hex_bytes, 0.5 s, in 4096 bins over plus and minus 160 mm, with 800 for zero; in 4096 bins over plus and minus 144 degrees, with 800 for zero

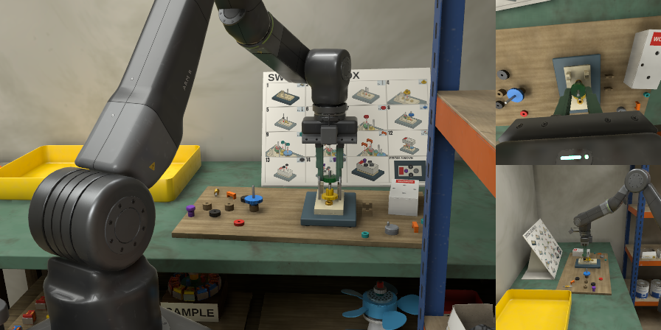R 156 376 1124, 0 100 0, 98 0 -18, 26. Base. Camera 467, -1 30 96, 100 4 0

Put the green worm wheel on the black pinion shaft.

7F87FF8F6800800800FF2800800800
